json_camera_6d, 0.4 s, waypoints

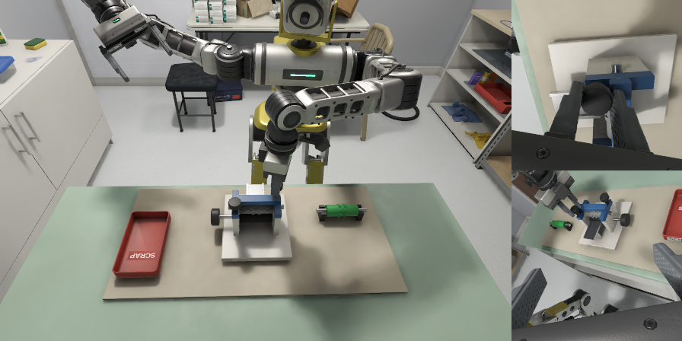R -260 -257 692, 59 80 -1, -79 58 -18, 110. L 51 34 693, -1 71 71, -27 68 -68, 28. Camera 1498, 2 -71 -71
{"right": {"position": [-0.260, -0.257, 0.692], "rotation": [0.136, -0.113, -0.984, -0.793, 0.583, -0.176], "gripper": 0.110}, "left": {"position": [0.051, 0.034, 0.693], "rotation": [0.963, 0.199, -0.179, -0.268, 0.679, -0.684], "gripper": 0.028}}

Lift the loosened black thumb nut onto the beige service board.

{"right": {"position": [-0.260, -0.257, 0.692], "rotation": [0.136, -0.113, -0.984, -0.793, 0.583, -0.176], "gripper": 0.110}, "left": {"position": [0.051, 0.032, 0.690], "rotation": [0.999, -0.023, 0.044, 0.047, 0.708, -0.705], "gripper": 0.000}}
